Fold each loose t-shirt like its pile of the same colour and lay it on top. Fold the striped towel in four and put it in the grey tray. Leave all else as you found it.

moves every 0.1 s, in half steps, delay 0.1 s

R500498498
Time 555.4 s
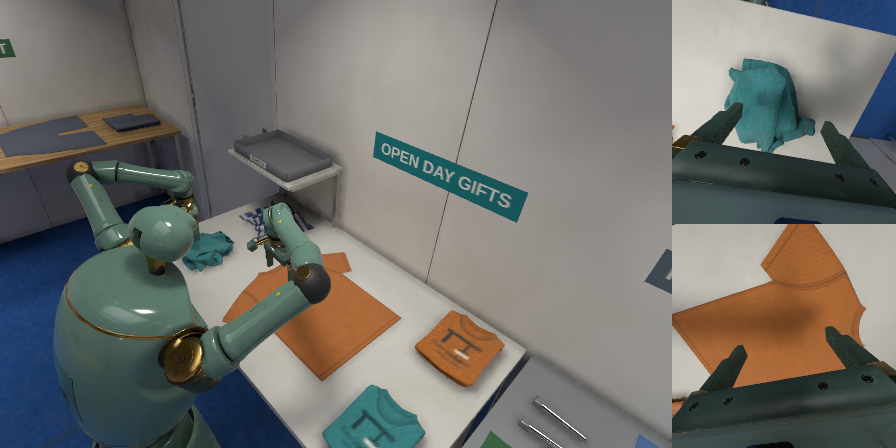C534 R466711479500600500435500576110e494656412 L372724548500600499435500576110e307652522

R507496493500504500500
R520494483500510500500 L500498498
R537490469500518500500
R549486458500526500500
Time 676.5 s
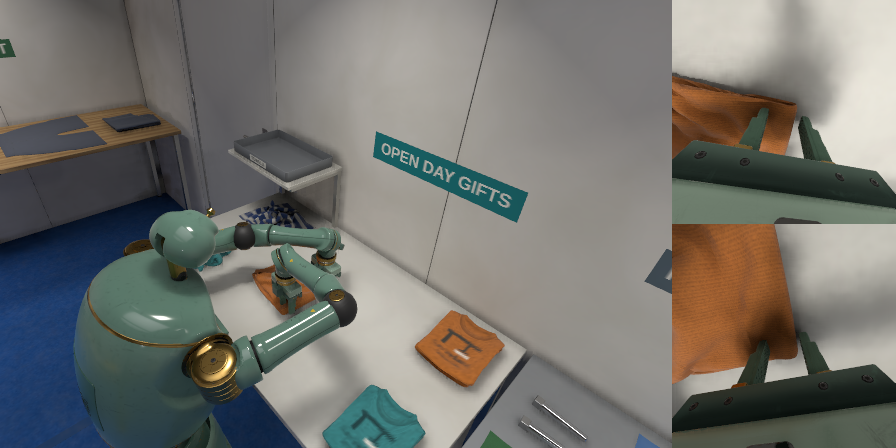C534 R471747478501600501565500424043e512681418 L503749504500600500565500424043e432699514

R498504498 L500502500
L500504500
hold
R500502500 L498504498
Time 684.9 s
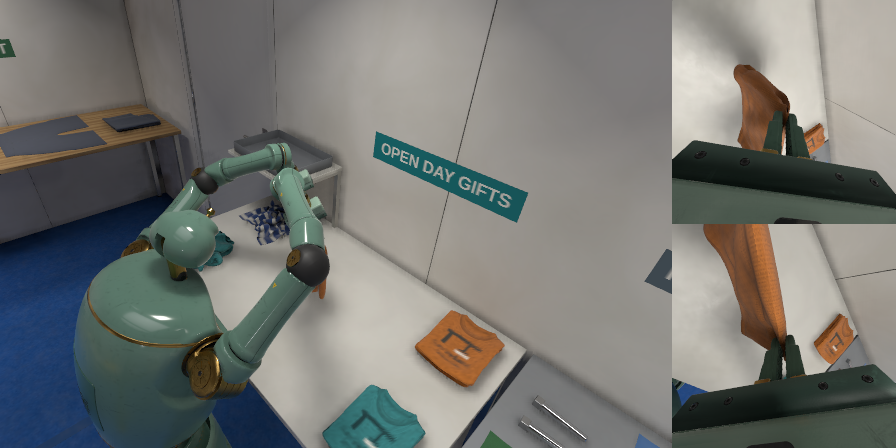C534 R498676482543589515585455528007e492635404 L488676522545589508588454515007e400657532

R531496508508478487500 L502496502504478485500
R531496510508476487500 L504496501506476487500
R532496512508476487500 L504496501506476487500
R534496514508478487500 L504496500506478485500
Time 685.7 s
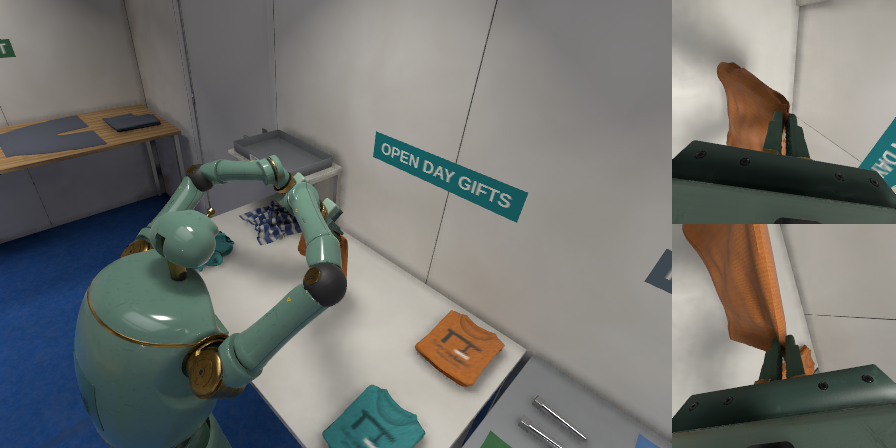C534 R512675488550577540561436546007e502640396 L490675522555577532567436537007e396655532

R530496516507480489500 L506496499504480487500
R524496513507484491500 L504496498505484489500
R517498508505488493500 L502496498503488494500
R509498505
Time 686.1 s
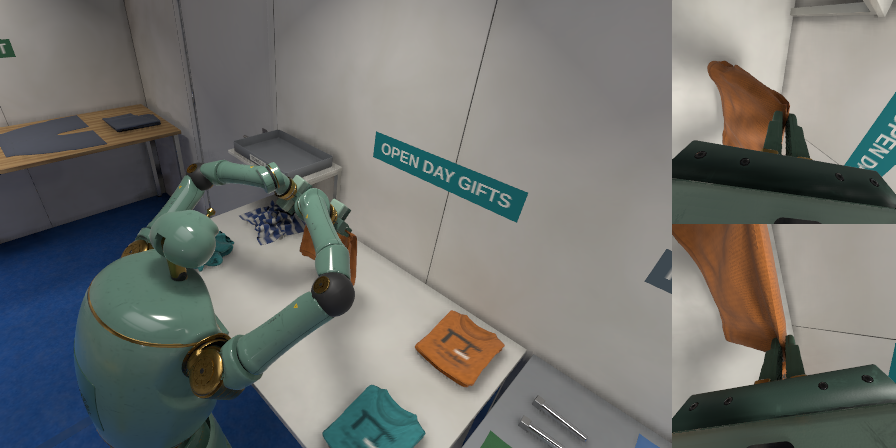C534 R518674491549571550550430551007e506644393 L491675522556571542557430543007e397653530

L500498500
hold
hold
hold
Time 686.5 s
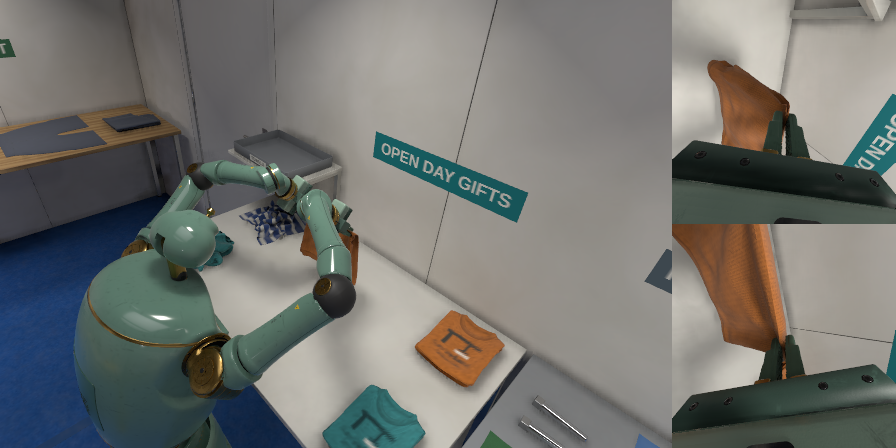C534 R519674492548571551549429551007e507645393 L491675522556571543556430544007e398652530

hold
hold
hold
hold
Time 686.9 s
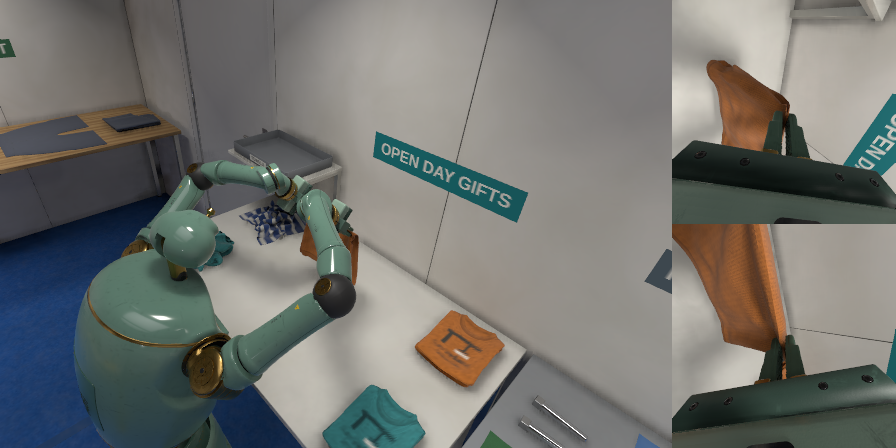C534 R519674492549571551549429551007e507645393 L491675522556571543556430544007e398652530

hold
hold
hold
hold
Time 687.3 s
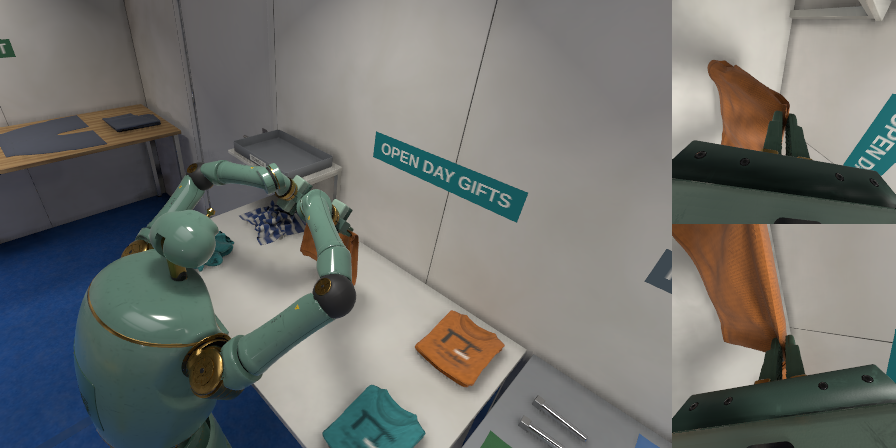C534 R519674492549571551549429551007e507645393 L491675522556571543556430544007e398652530

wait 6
B500498500
B500492500
B500484500
B501475500
B501467500
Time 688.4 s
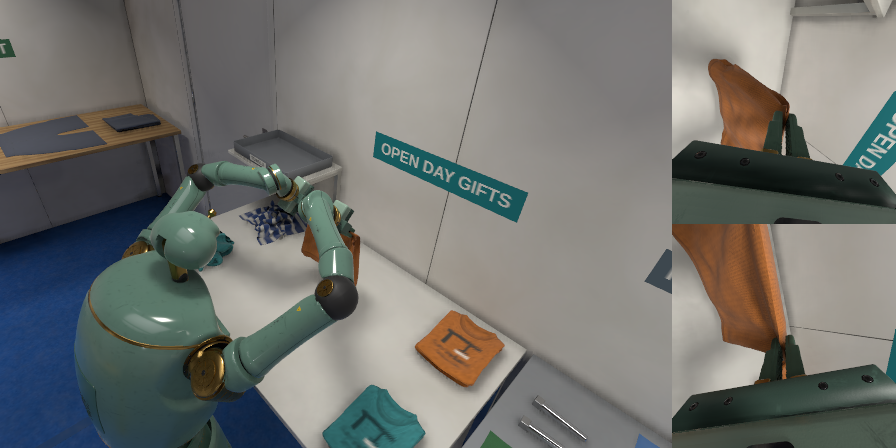C534 R521674490549571551549429552007e509645390 L493675520556571543556430544007e400652527

B501459500
B501452500
B501446501
B501441501
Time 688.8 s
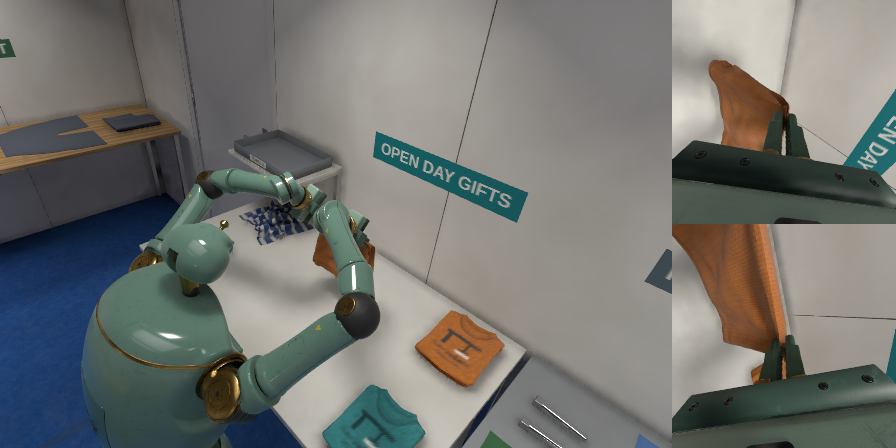C534 R532674477549571551549429551007e520645378 L505675507556571543556430544007e411652514

B501437500
B501434500
B501432500
B501431501
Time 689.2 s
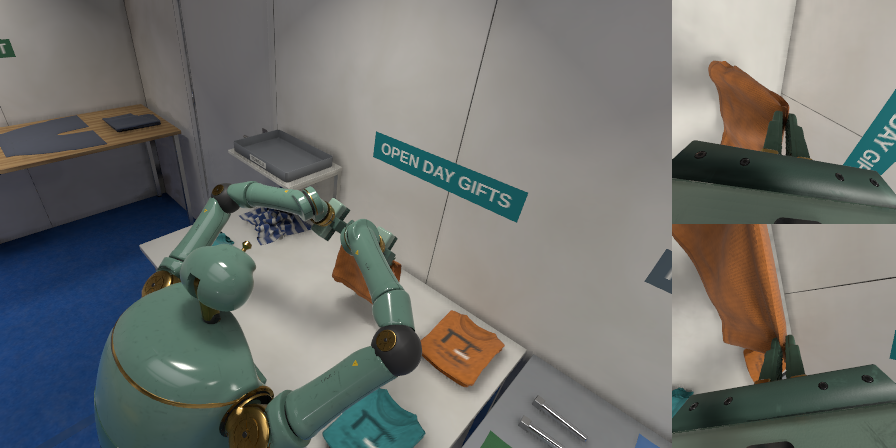C534 R550674457548571551549429551007e538645358 L522675487556571543556430544007e429652494

B501431501
B501433500
B501436500
B501440500
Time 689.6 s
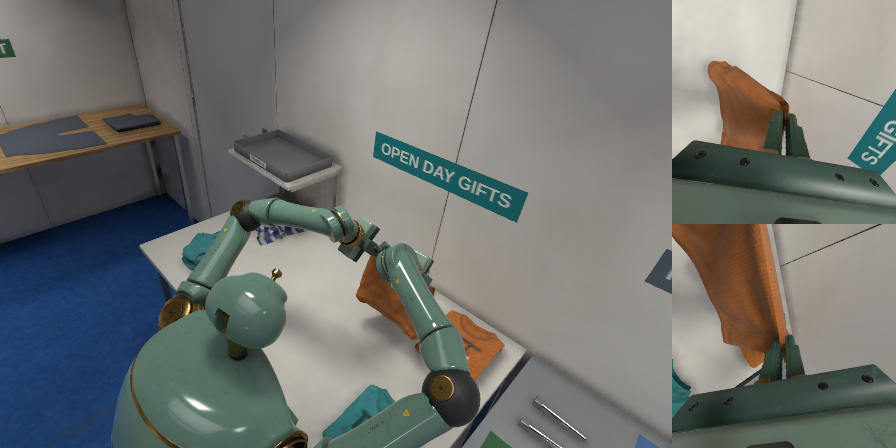C534 R569674435548571551549429551007e557645336 L541675465556571543556430544007e448652472

B501446500
B501451500
B501458500
B501465500
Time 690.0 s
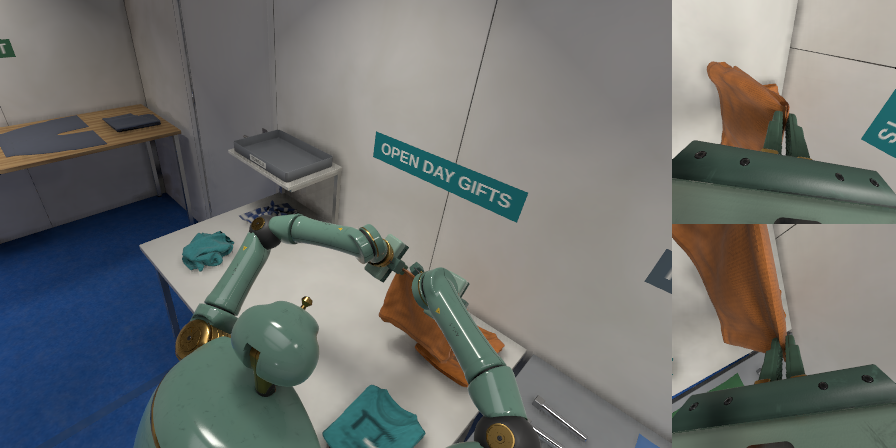C534 R585674417548571552549429551007e573645318 L557675447556571543556430544007e463652455

B501473500
B501482501
B500491500
R496498500500500498500
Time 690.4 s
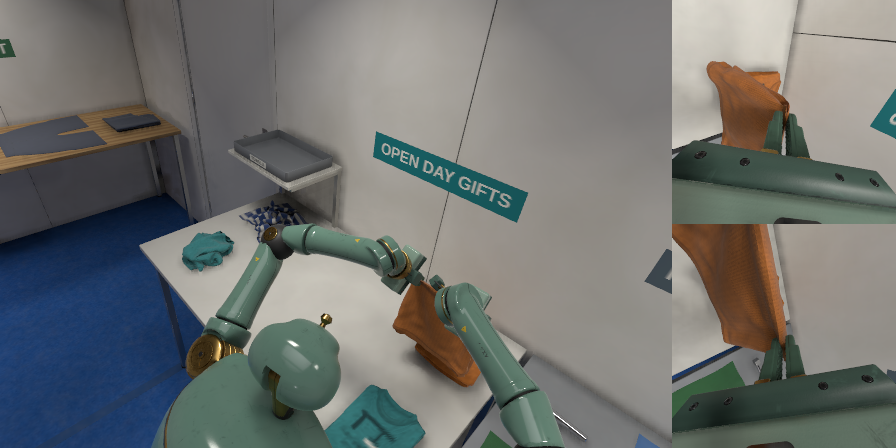C534 R593674408548571552549429551007e581645309 L565675438555571543556430544007e471652446

hold
hold
hold
hold
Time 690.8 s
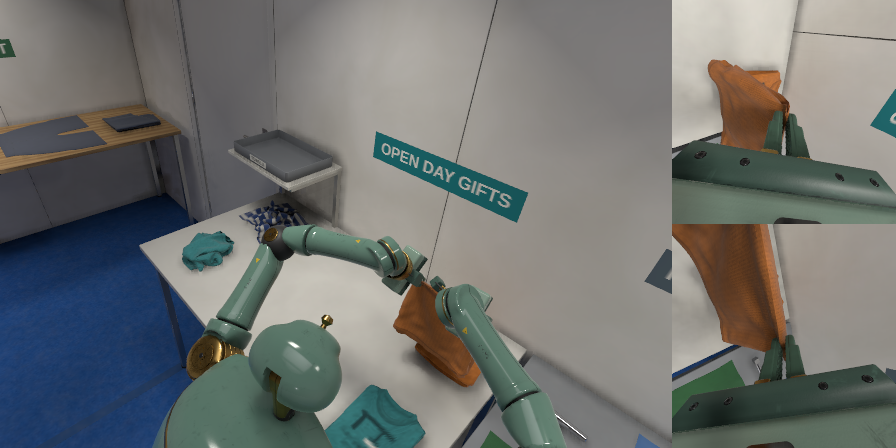C534 R593674407549571552548429551007e581645308 L565675438556571543556430544007e472652445

hold
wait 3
R506498503502500498500 L506498503502500498500
R517498508503498496500 L517496508503500496500
R530498512505498495500 L528496513503502496500
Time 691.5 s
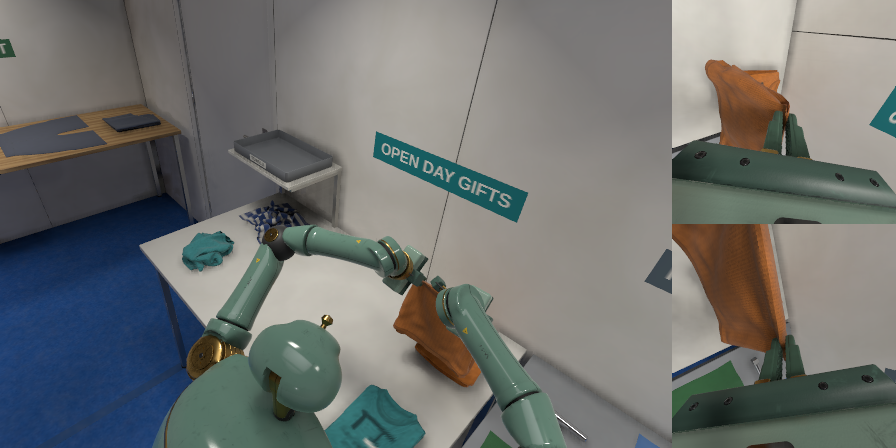C534 R594674408549570552547428551007e581645309 L567675439556570544555429544007e472652445

R538496517507498495500 L534494516505502493500
R541496521507498493500 L537494520507500491500
R543496523509496491500 L541496521509500489500
R543496523509496491500 L541494525509502489500
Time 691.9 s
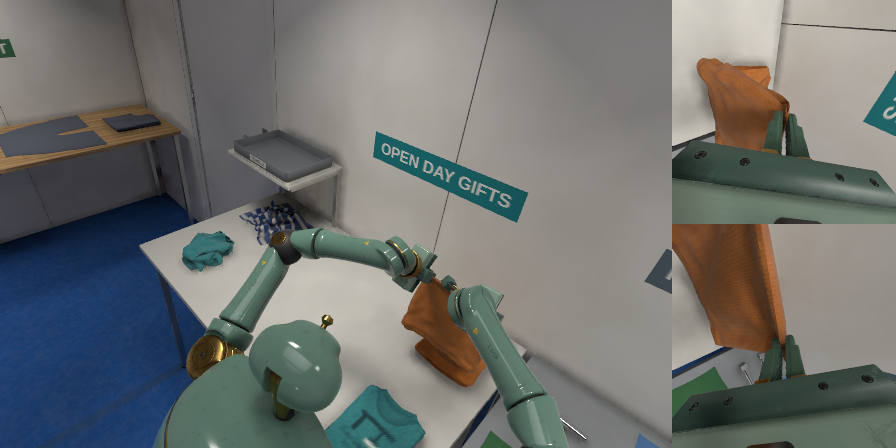C534 R602674412551565556543424548007e583648310 L574674442560566546552424540007e476655445

R543496523509498491500 L541496525507502489500
R541496525509498493500 L539494525507502489500
R540496527511496493500 L540494527509502489500
R538496528511496491500 L538494528509502489500
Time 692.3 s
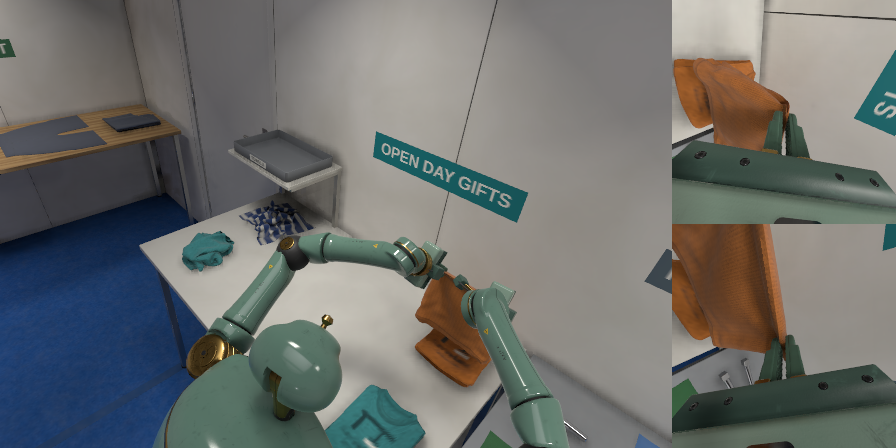C534 R612673418553559561538419544007e585652312 L583673448565559548547419535007e481659444

R538496530509498491500 L538496530509502491500
R538496532509498491500 L536496532507500489500
R538498534509500491500 L536498534507500489500
R538500534509500493500 L536498534509500489500
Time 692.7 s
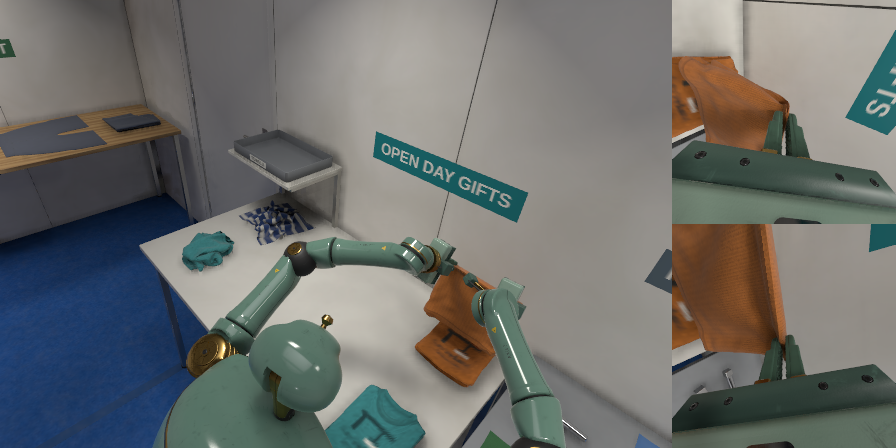C534 R620673425555551566532414539007e586657316 L592673455569551551541414531007e485663443

R536500534509500493500 L537500536509500489500
R536502534511500491500 L537502536507500489500
R537504536511500491500 L537504538507500489500
R537506536509500493500 L537504536507500489500e523512487
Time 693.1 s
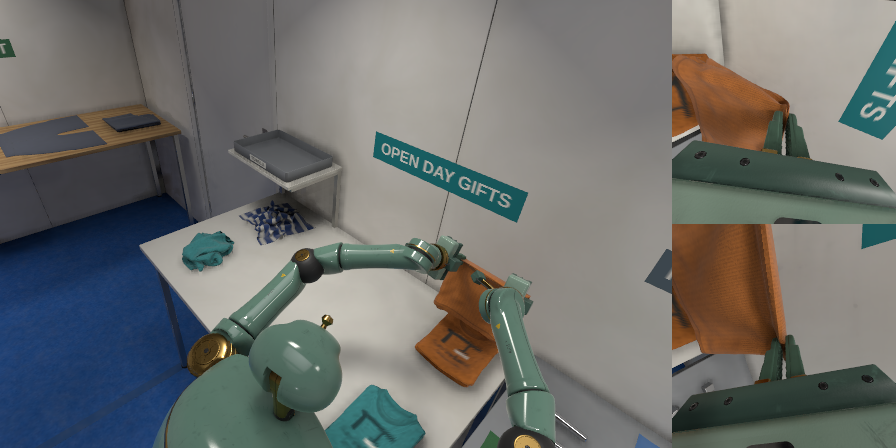C534 R628674433558543569528410534007e586662323 L600674462573544553535410526007e490667441

R534506534509500493500 L535506536507498491500
R532508532511500491500 L532506534509500489500
R532508530511500491500 L530508533509500489500
R529512527507502493500 L528512531507500491500
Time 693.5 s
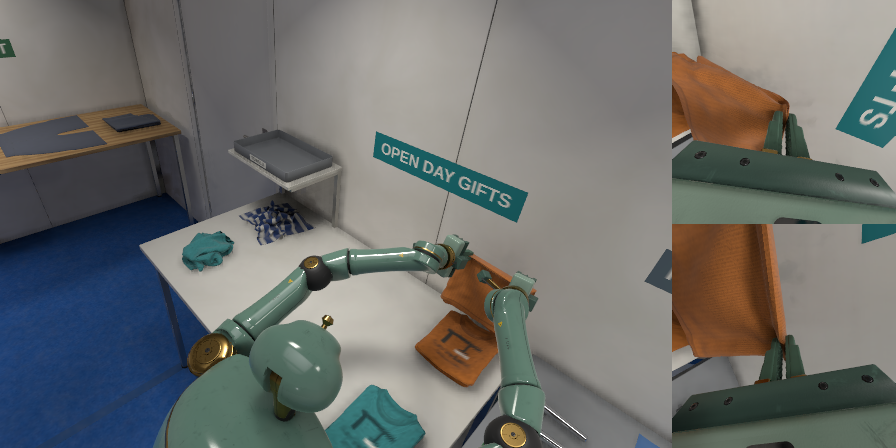C534 R636676440559536572523407527007e585668330 L608676470576536555529407521006e495670438

R527516525505502493500 L525516525505500493500
R523522521 L521522522
R518528518 L519528520
R514526512502500500500 L514526514
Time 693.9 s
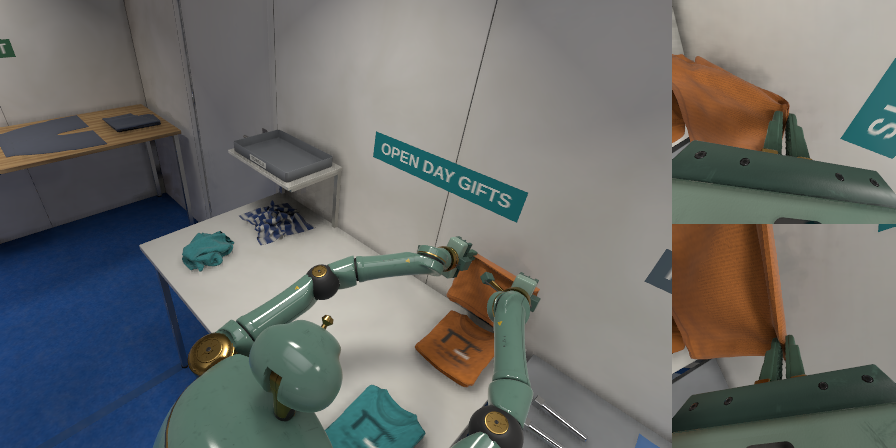C534 R642680445561532573520405525007e581673338 L613680475577532556526405518006e500675434

R509522507 L509520509
R502510504 L502508504
L498502500
hold
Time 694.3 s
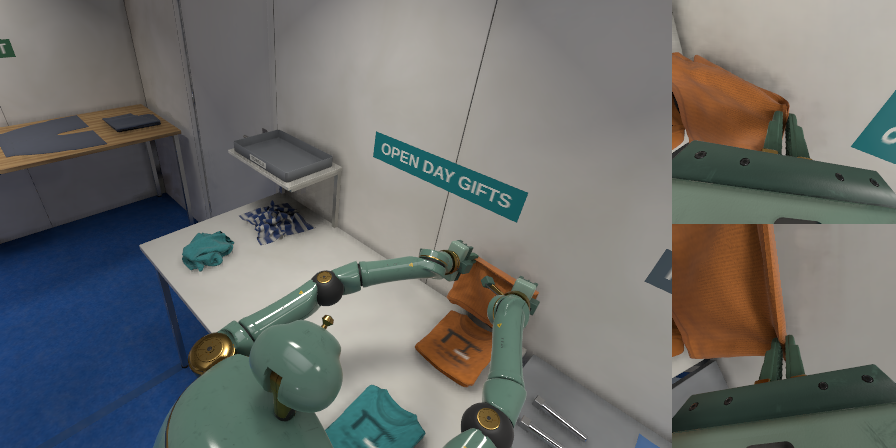C534 R643684447561531573520405524007e580677342 L615684477577531556525405518006e503677432

hold
R500498498
hold
hold
